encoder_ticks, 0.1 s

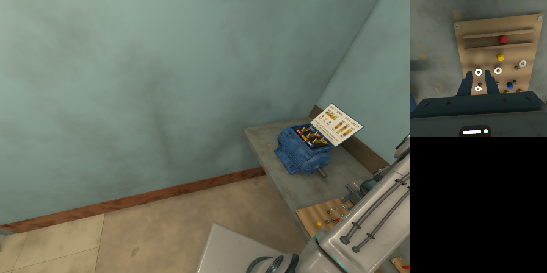R joints 28 46 -10 101 13 34 8, 486 -300 33, 0 0 -100, -80 -60 0, 26. Torso joints 545. Base. Camera -3 181 749, 64 26 -73, 38 -92 0
2364,2570,1934,3198,2196,2441,2137,26,545,0,0,2048

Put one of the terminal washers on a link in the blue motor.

2366,2583,1937,3196,2198,2428,2135,26,545,0,0,2048
